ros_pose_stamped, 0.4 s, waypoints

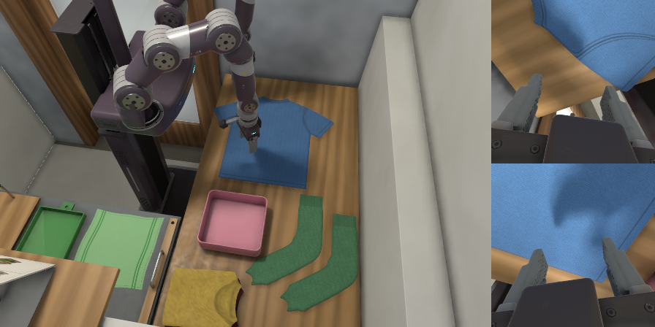R 370 -64 896, 0 0 -100, 57 -82 0, 69. L 298 236 930, 0 1 -100, -56 -83 -1, 74. Base. Camera 511 -864 1957, -10 55 -83, 98 17 -1
right_pose: {position: {x: 0.3703, y: -0.0637, z: 0.8958}, orientation: {x: -0.954, y: -0.299, z: -0.002, w: 0.000}}
right_gripper: {position: 0.0690}
left_pose: {position: {x: 0.2975, y: 0.2363, z: 0.9296}, orientation: {x: -0.955, y: 0.296, z: 0.000, w: 0.004}}
left_gripper: {position: 0.0736}
base: {forward: 0.0000, left: 0.0000, turn_left: 0.000}

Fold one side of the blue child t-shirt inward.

right_pose: {position: {x: 0.3499, y: -0.0881, z: 0.8838}, orientation: {x: -0.904, y: -0.428, z: -0.001, w: 0.001}}
right_gripper: {position: 0.0600}
left_pose: {position: {x: 0.2803, y: 0.2089, z: 0.9084}, orientation: {x: -0.906, y: 0.424, z: 0.000, w: 0.002}}
left_gripper: {position: 0.0666}
base: {forward: 0.0001, left: 0.0001, turn_left: 0.000}
